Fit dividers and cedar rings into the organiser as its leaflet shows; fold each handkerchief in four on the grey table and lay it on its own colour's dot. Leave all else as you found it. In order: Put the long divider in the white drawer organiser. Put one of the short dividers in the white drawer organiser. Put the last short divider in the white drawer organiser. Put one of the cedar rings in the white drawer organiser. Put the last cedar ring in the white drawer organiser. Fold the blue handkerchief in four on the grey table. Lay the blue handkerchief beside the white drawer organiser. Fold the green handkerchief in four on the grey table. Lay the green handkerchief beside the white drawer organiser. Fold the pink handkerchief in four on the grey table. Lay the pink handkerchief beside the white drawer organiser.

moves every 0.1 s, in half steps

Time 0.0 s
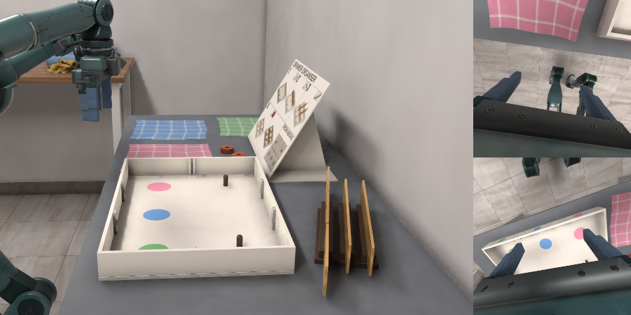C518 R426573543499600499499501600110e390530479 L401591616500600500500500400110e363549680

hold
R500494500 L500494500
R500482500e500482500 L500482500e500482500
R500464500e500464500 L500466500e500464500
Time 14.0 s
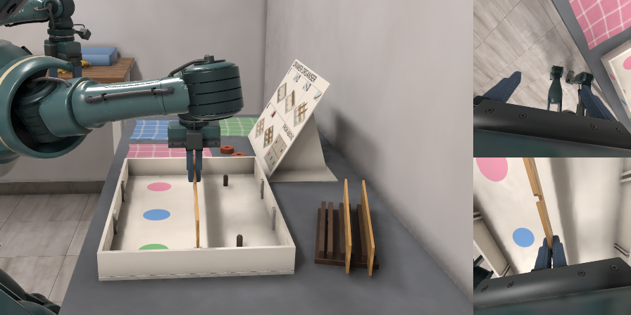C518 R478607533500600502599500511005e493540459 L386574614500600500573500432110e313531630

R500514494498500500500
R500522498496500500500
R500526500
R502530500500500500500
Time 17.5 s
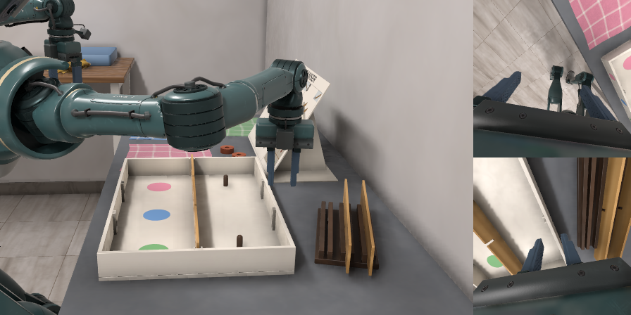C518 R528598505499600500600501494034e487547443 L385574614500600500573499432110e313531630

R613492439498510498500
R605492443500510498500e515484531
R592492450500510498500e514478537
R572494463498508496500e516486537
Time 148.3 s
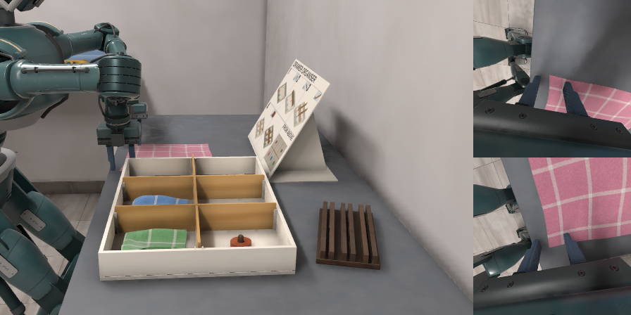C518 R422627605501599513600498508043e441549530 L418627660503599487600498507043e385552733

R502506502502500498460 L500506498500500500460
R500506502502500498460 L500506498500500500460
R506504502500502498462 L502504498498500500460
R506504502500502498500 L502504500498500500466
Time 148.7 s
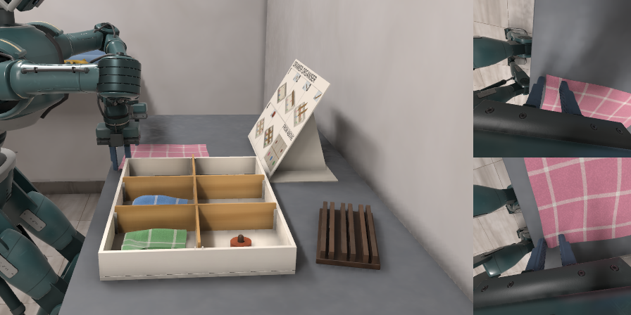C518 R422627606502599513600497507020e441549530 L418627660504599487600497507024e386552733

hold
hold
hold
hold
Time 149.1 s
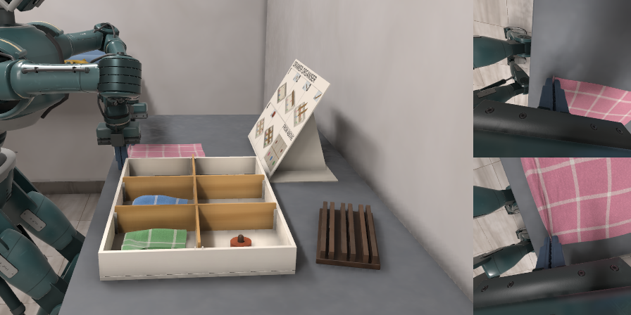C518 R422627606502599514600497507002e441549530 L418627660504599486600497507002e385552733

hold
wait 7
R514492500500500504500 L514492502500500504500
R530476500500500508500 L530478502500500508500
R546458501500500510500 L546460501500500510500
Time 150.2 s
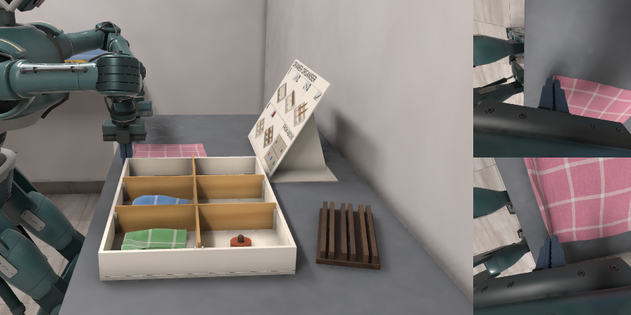C518 R427624606499599514600500507002e441548528 L423623660500599486600501508002e387551732

R554446501500500510500 L554448501500500512500
R556444503500500510500e494474492 L558446501500500512500
R560446503500500512500 L560448501500500512500
R562452503498500514500 L564454501500500514500
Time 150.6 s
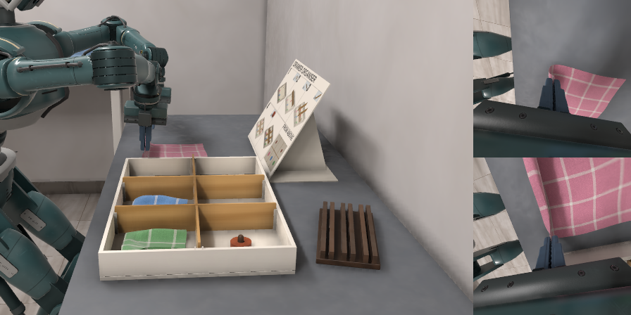C518 R440612606490599513599509507002e439543526 L436611660491599486599511507002e394546728

R566464503498500516500 L568464501500500518500
R570486503500500518500 L570486501500500520500
R570508503500500520500 L570508501500500520500e559502451
R566524503500500518500 L564524501500500516500
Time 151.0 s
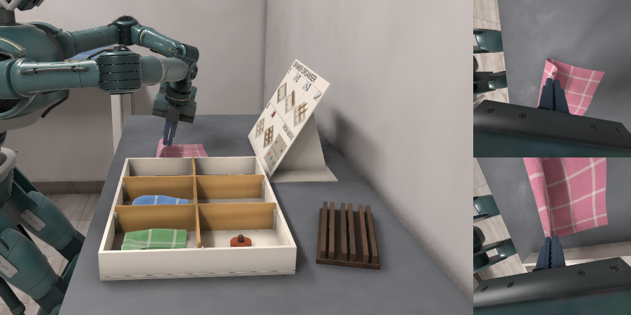C518 R455610607475596512597524507002e441546530 L451610660476596485596526507002e407545718

R560532503500500514500 L558534503500498512500
R554538503500500512500 L554540503500498512500
R550542503500500510500 L550542503502500512500
R544538501498500506500 L542538503502500508500
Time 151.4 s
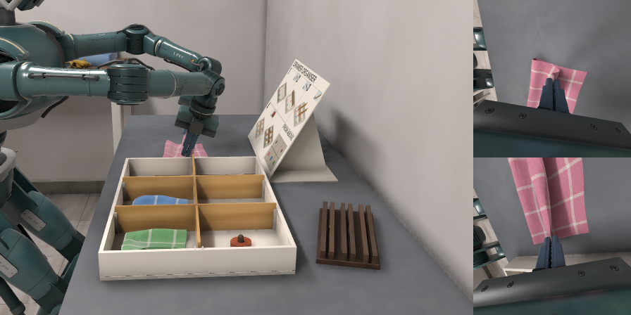C518 R467619608466593512594533507002e443554539 L462618661467593485593535507002e417550708

R534532500 L534532500
R528526500500500500500 L528528500500500500500
R522524500 L522524500
R514516500 L512514500
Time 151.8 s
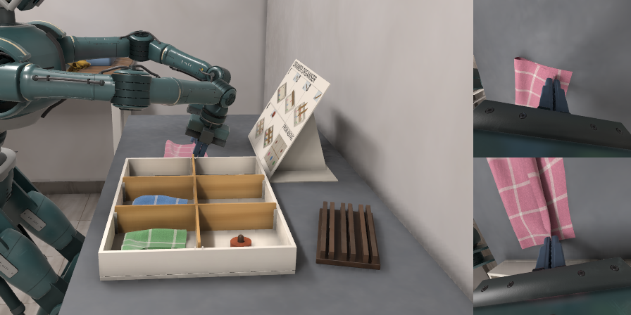C518 R472624608466593512594534507002e444558545 L468624661466593485593535507002e421555701

L504504502
hold
hold
hold
hold
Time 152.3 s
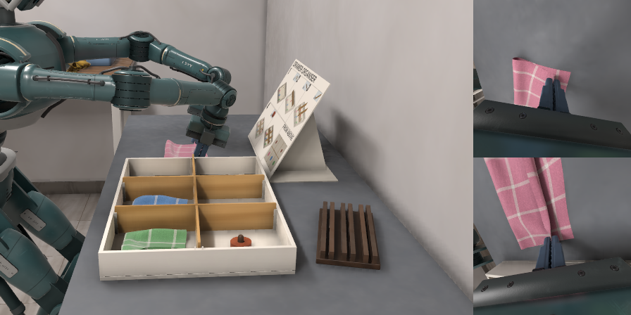C518 R472624608466593512594533507002e444559545 L468624661466593486593535508002e421555701

R500494500500500500540 L500494500500500500540
R500486500500500500540 L500486500500500500540
R504478498500500500540 L504474502500500500540
R508470496500500500535 L508468504500502500535
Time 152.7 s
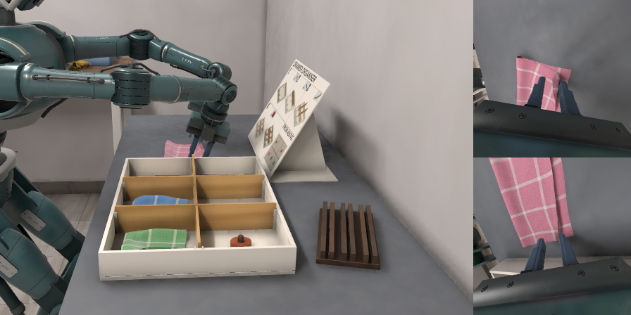C518 R473621608466593512594533507031e444557545 L469620662466593486593535507031e421554701

R510456488500496496500 L508464506498512498500
R508448480498488490500 L502464508496526494500
R498454468496474478500 L496474508494542488500
R489464458496460468500 L492488506494554486500
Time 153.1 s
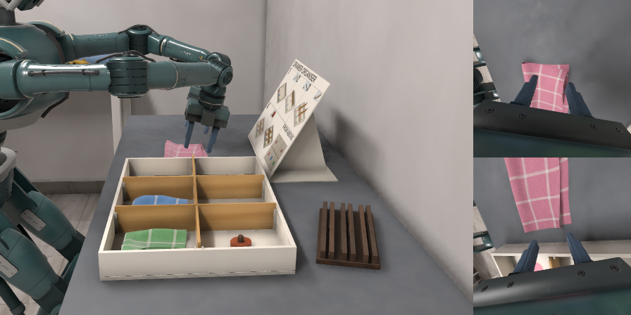C518 R474611602477597506595522520052e443550540 L469614663470595490594529483052e420550702

R485470452495454464500e485452436 L490496504492558486500
R485474450495454464500e479456432 L488500504492560484500
R481480446498452474500e477472432 L486500506492560484500
R477484438498446486500 L484500504492560484500e482486524
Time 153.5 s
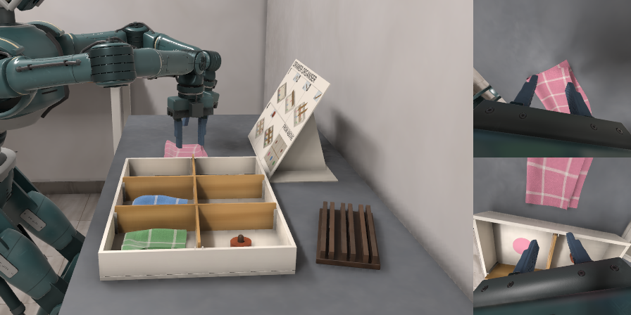C518 R470606590499600500584501554052e439542525 L466613664479598497579515441052e417549707

R477490432498442494500 L486500502494560484500e482492524
R475494428500442498500 L486500502494560486500e480500526
R475498426500442500500 L486502502492560486500e478496526
R475498424498440502500 L486502502492558486500e476500528
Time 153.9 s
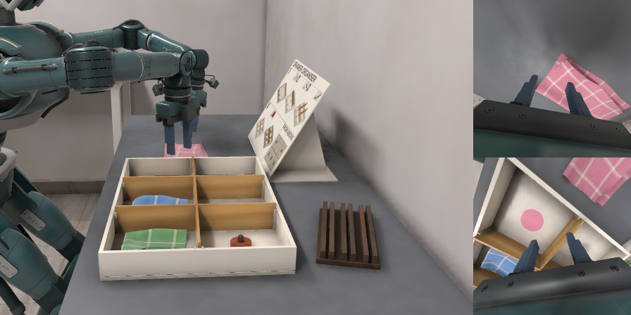C518 R464604574501600500552499585052e432542509 L463614665490600499546504411052e413547712

R477498424498440502500 L486500502492558486500e476504528
R477498426498442500500 L486498502492554486500e476502526
R477498428498444500500 L490500500494542488500
R479498434498446500500 L492500500496528492500
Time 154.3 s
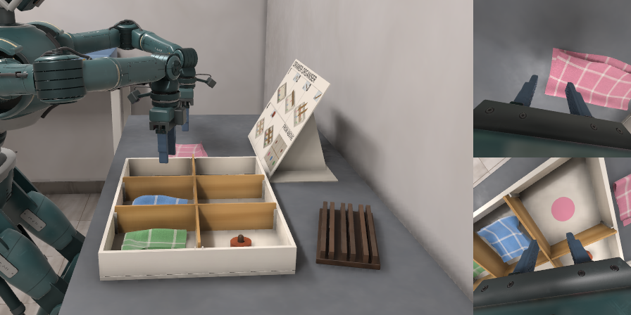C518 R459604558501600500511500599052e422544495 L460613665499600496511496401052e407548718

R483498448498458500500 L496500500498514498500
R489500464500472502500 L500500500500504500500
R496500484500486502500
R498500496
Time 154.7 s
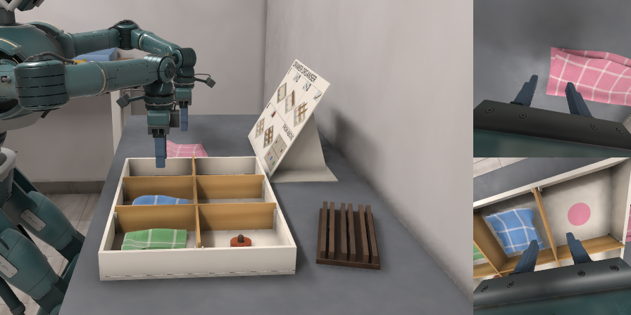C518 R457603552500600500492500600052e415545489 L460613665500600496507496400052e407548719

hold
hold
L506520498500496500500
L512538496500494500500
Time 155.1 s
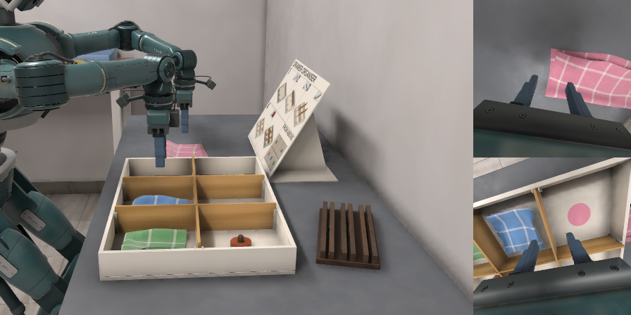C518 R457603552500600500493500600052e415545489 L461616664500600496509496400052e407549718

L512548494500494500500
L510548494500496498500
L504540496
L502528500
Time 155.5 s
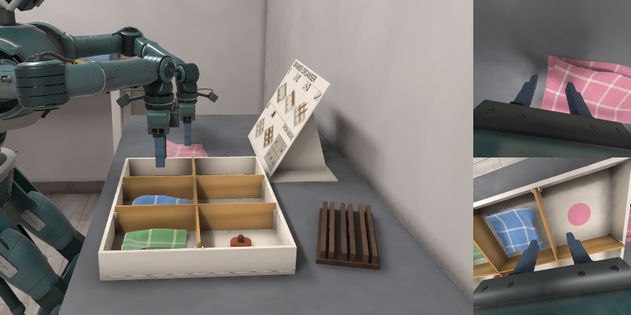C518 R457603552500600500493500600052e415545489 L463625663500600496511496401052e409553716

L500518500
L500514498
L500508498
hold
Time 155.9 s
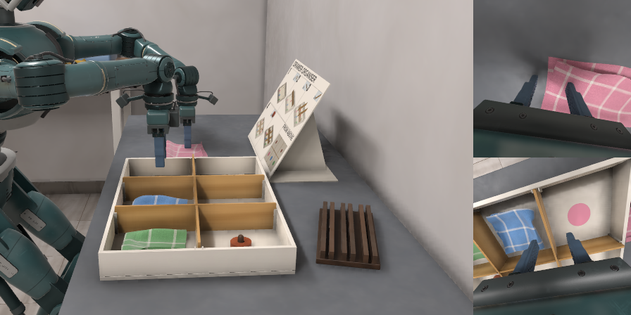C518 R457603552500600500493500600052e415545489 L463627663501600497512497401052e410554716

hold
L500508490498500500460
L502508482498500500460
L502508476498500500460
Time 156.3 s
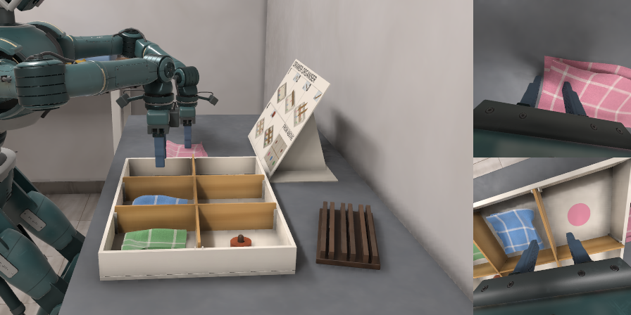C518 R457603552500600500493500600052e416545489 L463627661501600497512497401035e411554715

L502508478498500500460
L500508486
hold
hold
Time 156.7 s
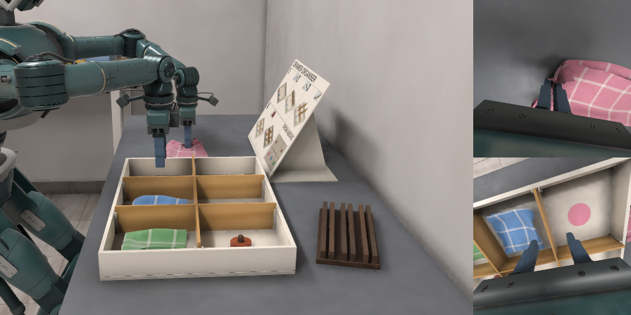C518 R457603552500600500493500600052e415545489 L463627658501600496512496401003e412555714

hold
hold
hold
hold
L500496490502500502500
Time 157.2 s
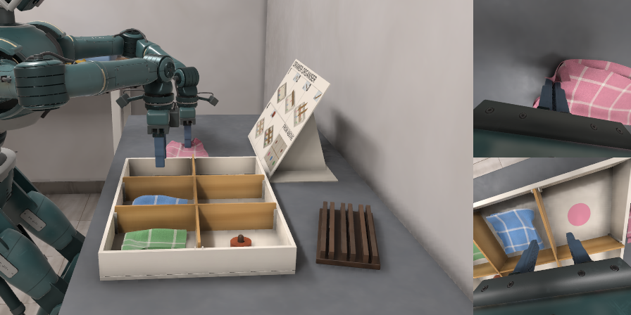C518 R457603552500600500493500600052e415545489 L463627658501600496512496401003e412555714

L502482476504500502500
L507464462506500500500e522472470
Re500496500 L507454452506500500500e525468464
L507450450506500500500
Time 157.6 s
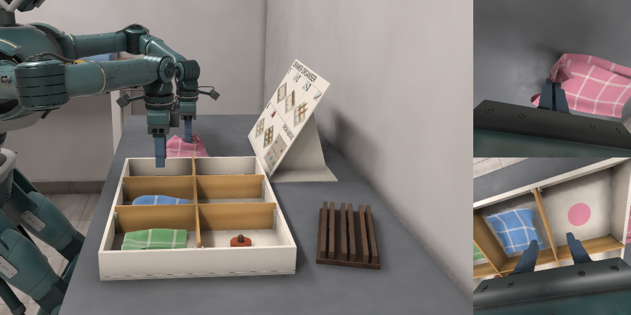C518 R457603552500600500493500600052e415545489 L464619650500600500511500401003e417550708

L507452452504500500500
L505462462504500500500
L504472474
L500486486502500500500
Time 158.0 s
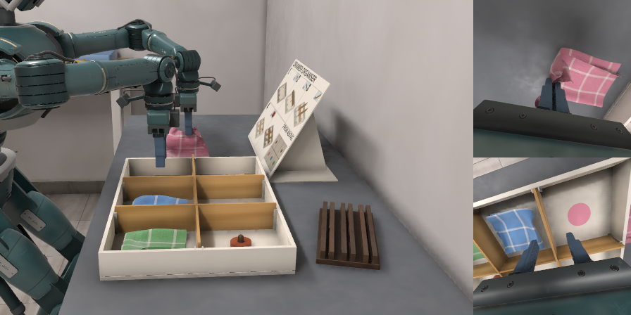C518 R457603552500600500493500600052e415545489 L465611642500600502511502401003e421546701

hold
hold
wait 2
L502494480506500500500
L505488458514500502500
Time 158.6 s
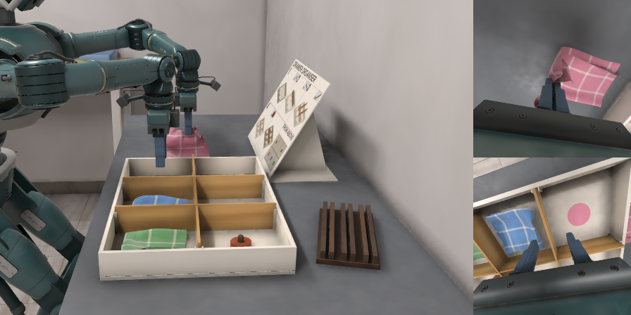C518 R457603552500600500493500600052e415545489 L465611641500600505511504401003e422545698

L509486438520498502500
L509492428524500502500
L509508428522500502500
L509522434516500500500
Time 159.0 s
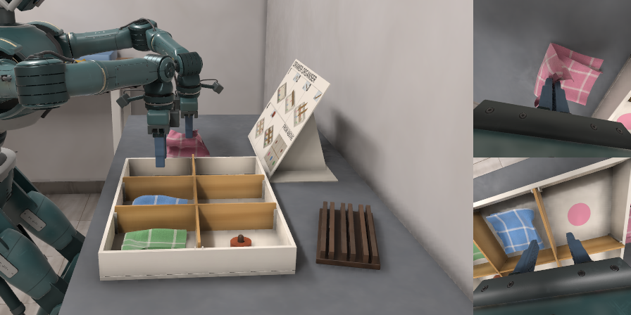C518 R457603552500600500493500600052e415545489 L467610626498598521512521403003e429544678

L507536440514500500500
L505542446512500500500
L505540452510500500500
L505534462506500500500
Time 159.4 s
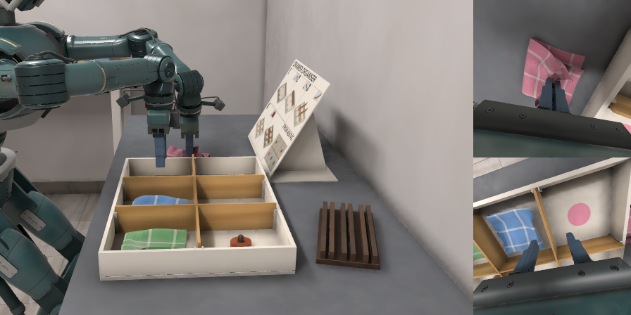C518 R457603552500600500493500600052e415545489 L468618614497595530512530405003e431550660

L504530472
L504526478
L502516488
L500504496
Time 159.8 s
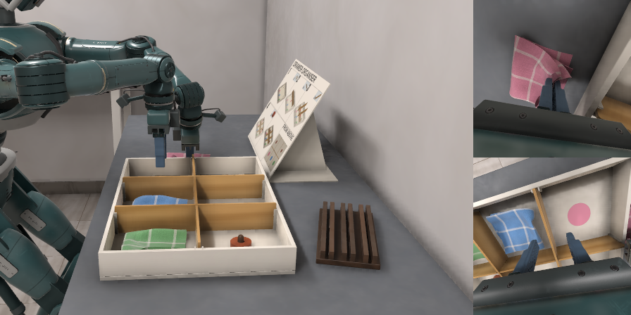C518 R457603552500600500493500600052e415545489 L469623609497595531512531406003e431554654

hold
hold
L500494500500500500540
L500488500
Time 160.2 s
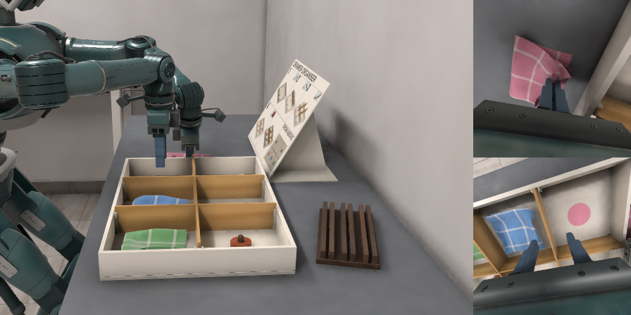C518 R457603552500600500493500600052e415545489 L469623609497595531511531406005e431553654

L500478496
L500470494
L500454496498500500500
L498444508496500500500
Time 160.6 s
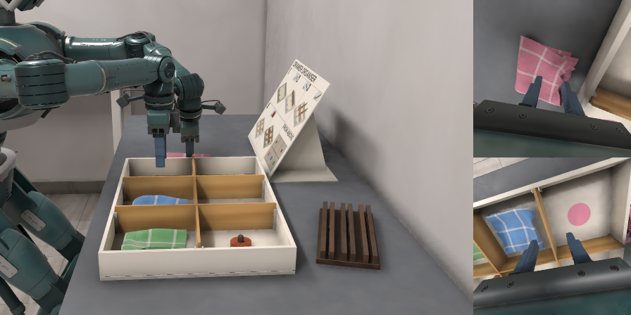C518 R457603552500600500493500600052e415545489 L469616608497595530511530405041e431550654

L493460548490500500500
R500500504 L487482588482500500500
R502502522 L482494610478500498500
R503504542 L480494614476500498500e466488650
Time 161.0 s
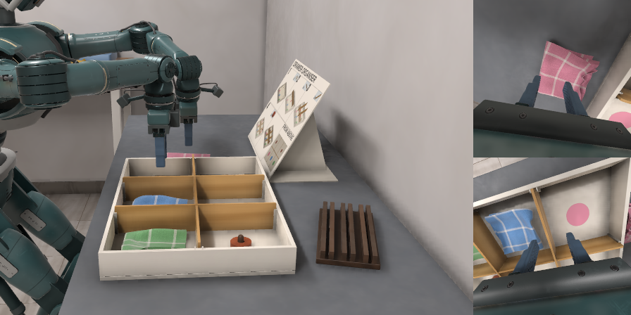C518 R457604554500600500493500600052e417545490 L466610624499598519512519402043e429545678

R507508566498500500500 L480496612478500500500
R509510588498498500500 L482496616478500500500
R508512606 L482498616482500500500
R508512616e563494593 L482498618488500500500
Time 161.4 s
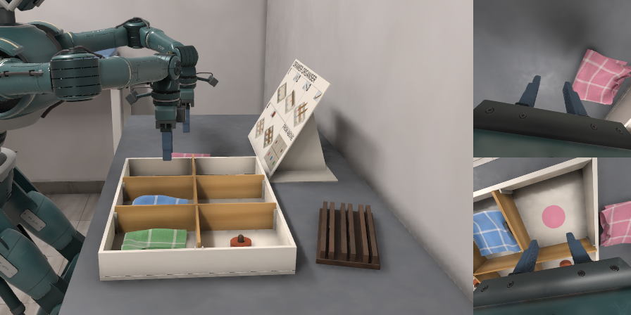C518 R459606572500600499492501600052e429544504 L462609649500600502511502401043e417545707

R508514618498498498500e558494605 L484498618
R510514618e548498605 L486498618
R510512616500498500500e540506611 L486500608
R508512616e530508608 L489500594
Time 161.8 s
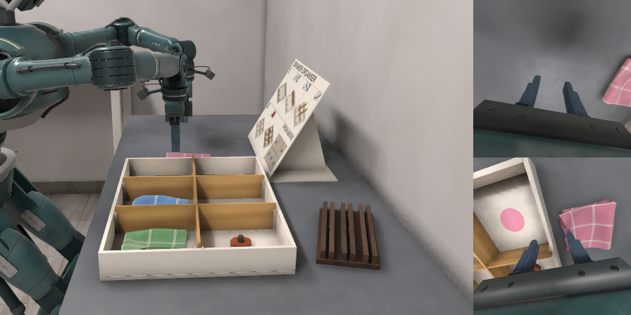C518 R461609598500600497490503600052e440543528 L459609674500600500511500401043e402547723

R508512618500498500500 L491500570
R510514616 L493500548
R508512606500498498500 L498500524
R509510590500498498500
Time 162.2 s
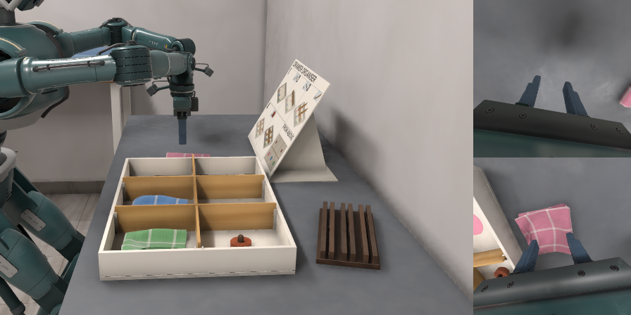C518 R463612623500600496489504599052e443546553 L458609686500600500511500401043e395547727

R507506566
R505504542
R504502520 L500500500
hold
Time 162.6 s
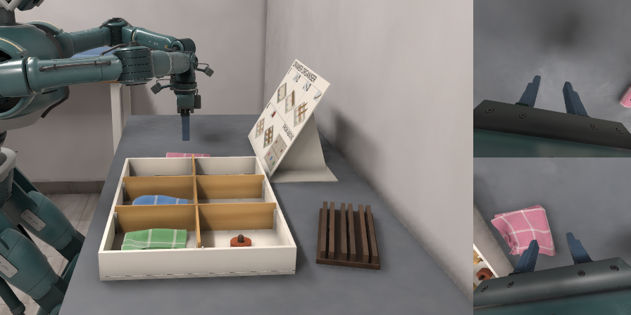C518 R464613633501600496489504599052e442548564 L458609686500600500511500401043e396547727

R500500500
hold
R502504498
R506522488
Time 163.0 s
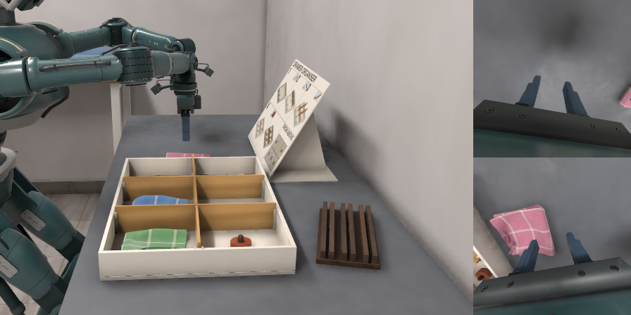C518 R464614633501600497489503599052e442548564 L458609686500600500511500401043e396547727

R510542478500502500500
R510552478
R508554482
R504542490
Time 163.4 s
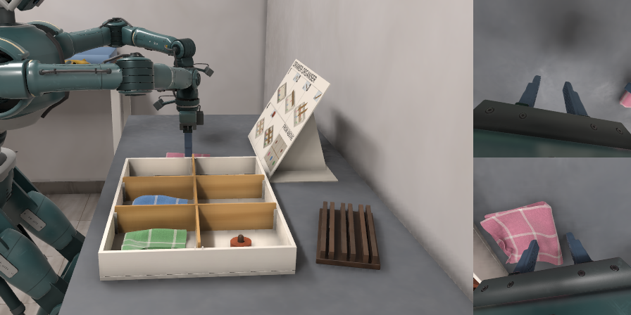C518 R466625629500600497490503599052e443554561 L458609686500600500511500401043e396547727

R502528496
R502518500
R500514500
hold
